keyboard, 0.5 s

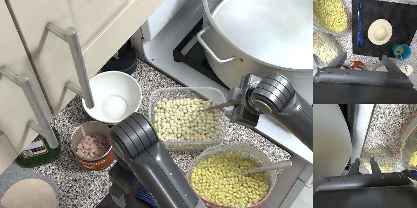R 165 1090 587, -25 90 35, -29 28 -91, 32. L -52 1018 377, 0 100 0, -60 0 -80, 110. Camera 1185, -1 88 48, 100 1 0

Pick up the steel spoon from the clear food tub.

R> a1 f5 s12 k4 q6 j1 x29
